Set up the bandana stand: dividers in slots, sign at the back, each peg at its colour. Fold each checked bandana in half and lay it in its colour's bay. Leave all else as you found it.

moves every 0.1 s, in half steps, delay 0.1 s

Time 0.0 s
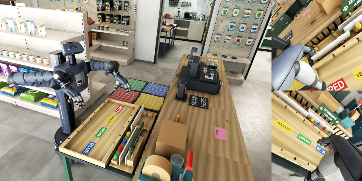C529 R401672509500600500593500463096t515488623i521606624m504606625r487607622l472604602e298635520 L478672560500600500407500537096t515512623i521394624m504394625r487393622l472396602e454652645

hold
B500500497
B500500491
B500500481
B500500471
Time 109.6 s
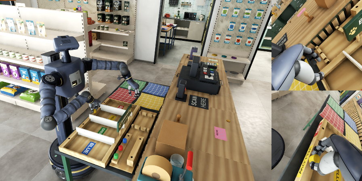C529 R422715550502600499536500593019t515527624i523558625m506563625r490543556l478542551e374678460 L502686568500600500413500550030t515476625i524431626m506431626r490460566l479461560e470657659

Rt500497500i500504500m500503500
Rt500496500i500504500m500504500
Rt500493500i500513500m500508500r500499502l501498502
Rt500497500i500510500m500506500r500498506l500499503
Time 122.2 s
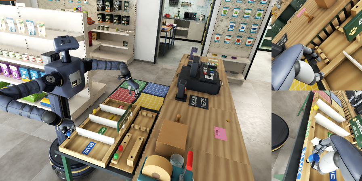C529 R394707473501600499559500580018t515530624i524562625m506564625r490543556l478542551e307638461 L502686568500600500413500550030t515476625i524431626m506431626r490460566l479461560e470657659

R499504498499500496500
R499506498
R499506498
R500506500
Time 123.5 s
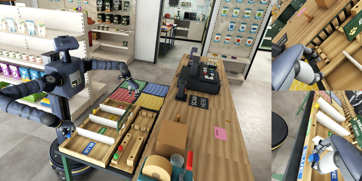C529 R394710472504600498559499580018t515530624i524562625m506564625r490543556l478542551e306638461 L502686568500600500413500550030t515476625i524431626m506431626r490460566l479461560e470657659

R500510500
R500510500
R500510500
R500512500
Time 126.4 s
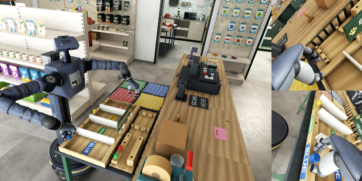C529 R394715472504600498559499580038t515521624i524573625m507573625r490541564l478539559e308639460 L502686568500600500413500550030t515476625i524431626m506431626r490460566l479461560e470657659

R500470500r500499501
R506460499500502500500
R517456496
R535462490500506500500
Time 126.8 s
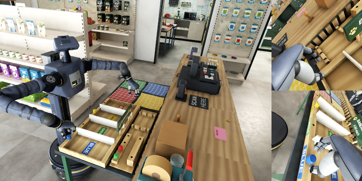C529 R394709472504600498560499580042t515518624i524575625m507575625r491540566l479539559e307638461 L502686568500600500413500550030t515476625i524431626m506431626r490460566l479461560e470657659

R554470482502510500500
R570476475501512502500
R580480474501512502500
R585484473500514502500
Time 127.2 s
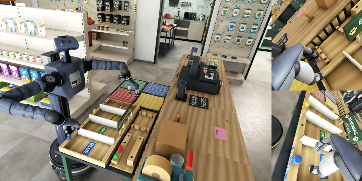C529 R405702469503600499565499576042t515518624i524575625m507576625r491540566l479539559e313643457 L502686568500600500413500550030t515476625i524431626m506431626r490460566l479461560e470657659

R586484473500514502500
R586484473500514500500e579540480
R587484471500514500500e580528484
R585484471500514502500e583526489
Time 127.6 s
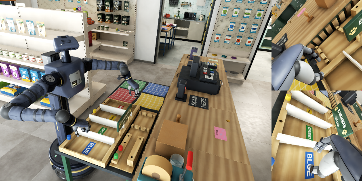C529 R423699463501600499572499569042t515518624i524575625m507576625r491540566l479539559e329653452 L502686568500600500413500550030t515476625i524431626m506431626r490460566l479461560e470656659

R584484475500514502500e584524493
R583490479500516500500
R583496480500516500500
R581504486500516500500
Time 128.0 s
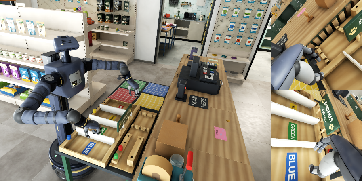C529 R441696457500600500579500561042t515518624i524575625m507576625r491540566l479539559e347658450 L502686568500600500413500550030t515476625i524431626m506431626r490460566l479461560e470657659

R578512490500518500500
R578518494500518500500
R577518496498518500500
R577520496499518498500
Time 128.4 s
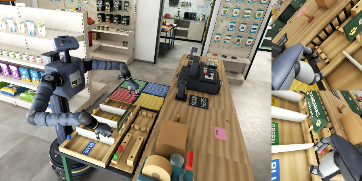C529 R458698455499600501586500551042t515518624i524575625m507576625r491540566l479539559e363661452 L502686568500600500413500550030t515476625i524431626m506431626r490460566l479461560e470657659

R577520496499518498500e563502519
R573520495498518500500e563498521
R567522495498516500500
R554526498499512498500
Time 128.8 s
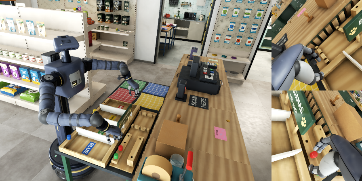C529 R475702454499600500592501539042t515518624i524575625m507576625r491540566l479539559e377662457 L502686568500600500413500550030t515476625i524431626m506431626r490460566l479461560e470656659

R539528499500510498500
R521532497
R509534498
R502532500498500500500
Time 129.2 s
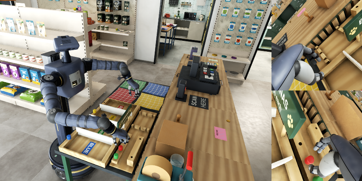C529 R484708454500600501595500532042t515518624i524575625m507576625r491540566l479539559e385664461 L502686568500600500413500550030t515476625i524431626m506431626r490460566l479461560e470657659

R500530500
R500524500
R500516500
hold
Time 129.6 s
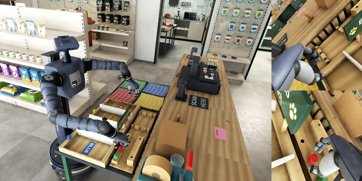C529 R484715453500600500595500532042t515518624i524575625m507576625r491540566l479539559e386667462 L502686568500600500413500550030t515476625i524431626m506431626r490460566l479461560e470657659

hold
R500500500
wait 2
Rt500505500i500496500m500495500
hold
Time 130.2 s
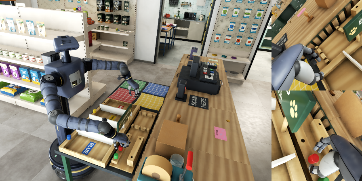C529 R484716453500600500595500532042t515518624i524575625m507576625r491540566l479539559e386668462 L502686568500600500413500550030t515476625i524431626m506431626r490460566l479461560e470657659

Rt500505500i500496500m500495500
Rt500504500i500496500m500495500
Rt500504500i500496500m500495500
Rt500504500i500496500m500495500
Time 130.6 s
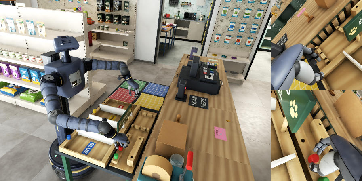C529 R484716453500600500595500532030t515524624i524570625m507568625r491540566l479539559e386668462 L502686568500600500413500550030t515476625i524431626m506431626r490460566l479461560e470657659

Rt500504500i500496500m500495500
Rt500504500i500496500m500495500
Rt500499500i500496500m500499500
Ri500496500
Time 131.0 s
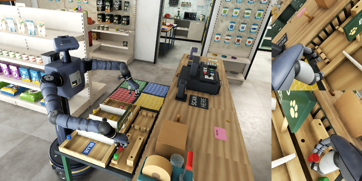C529 R484716453500600500595500532022t515527625i524565625m507564626r491540566l479539559e386668462 L502686568500600500413500550030t515476625i524431626m506431626r490460566l479461560e470657659

Ri500496500
Rt500501500i500495500
Rt500506499i500499500m499497499
Rt501512497i499498499m499495498r500501498l500500498
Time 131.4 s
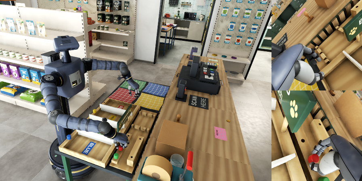C529 R484716453500600500595500532022t515525625i524561626m507564625r491540566l479539559e386668462 L502686568500600500413500550030t515476625i524431626m506431626r490460566l479461560e470657659

Rt501513497i499498498r500500497
Ri499495498m500495498l501500497
Rt501511497i499494498m500494498r499500497
Rr499500497l501501498
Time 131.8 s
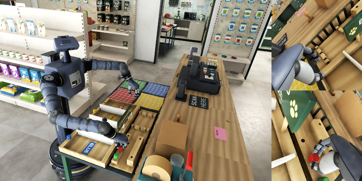C529 R484716453500600500595500532019t515528624i524562625m506563625r491540563l479539557e386668462 L502686568500600500413500550030t515476625i524431626m506431626r490460566l479461560e470657659

Rr500500497l500500498
hold
Rr500501497l500500498
hold
R498496500
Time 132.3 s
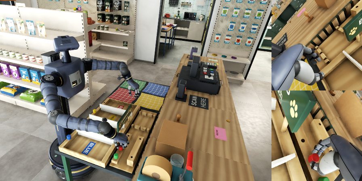C529 R484716453500600500595500532019t515528624i524562625m506563625r490540559l479540554e386668462 L502686568500600500413500550030t515476625i524431626m506431626r490460566l479461560e470657659

R498490500r500501498l500501498
R500482500
R500476502
R500472500r499501499l500501499
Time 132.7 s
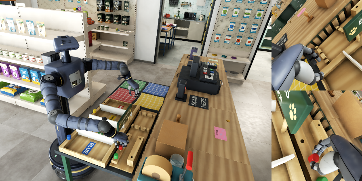C529 R484714453500600500595500532019t515528624i524562625m506563625r490541557l478541552e386667462 L502686568500600500413500550030t515476625i524431626m506431626r490460566l479461560e470657659

R500464500
R500458500
R494450501
R485444501e489472487
